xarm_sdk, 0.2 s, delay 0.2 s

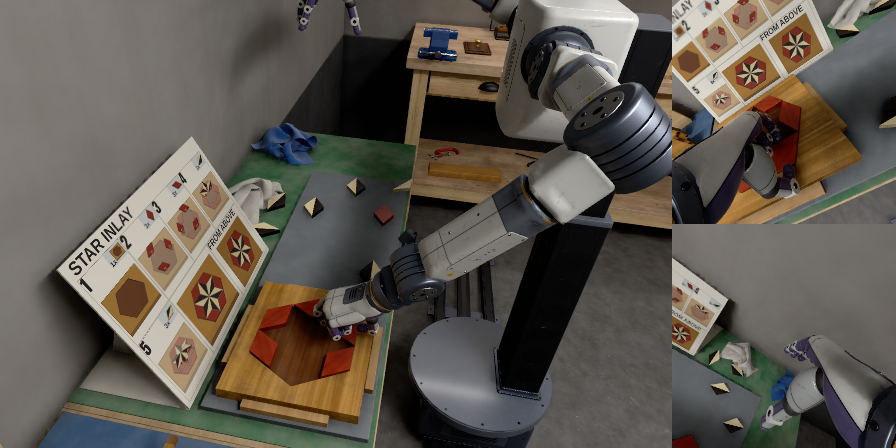R 517 70 443, 0 0 -100, 100 0 0, 96, tips 15 -12 123, 21 106 124, 4 106 125, -13 107 122, -28 104 102. L 382 515 33, 0 -13 -99, -100 0 0, 24, tips 17 -20 107, 17 -73 108, 6 -45 63, -10 -43 56, -22 -42 51. Camera 305 1139 711, 13 -80 -58, -98 -19 4
right.set_servo_cartesian([516.5, 70.3, 443.2, -180.0, 0.0, 90.0])
right.set_gripper_position(850)
right.move_thumb(14.9, -11.9, 123.1)
right.move_index(21.1, 105.6, 124.2)
right.move_middle(3.9, 106.2, 125.3)
right.move_ring(-12.6, 106.7, 121.6)
right.move_little(-28.1, 104.4, 102.2)
left.set_servo_cartesian([382.1, 515.5, 33.4, -179.9, -7.3, -90.3])
left.set_gripper_position(210)
left.move_thumb(17.2, -19.9, 107.0)
left.move_index(16.9, -72.6, 107.9)
left.move_middle(6.4, -44.6, 62.8)
left.move_ring(-10.0, -43.0, 56.2)
left.move_little(-21.9, -41.9, 50.7)

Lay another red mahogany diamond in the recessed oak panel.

right.set_servo_cartesian([516.0, 70.0, 443.4, -180.0, 0.0, 90.0])
left.set_servo_cartesian([380.6, 514.6, 33.2, -180.0, -7.3, -90.4])
left.set_gripper_position(270)
left.move_thumb(16.0, -15.0, 108.0)
left.move_index(15.9, -76.9, 108.0)
left.move_middle(6.4, -44.6, 62.7)
left.move_ring(-10.2, -43.1, 56.1)
left.move_little(-21.6, -42.0, 50.6)
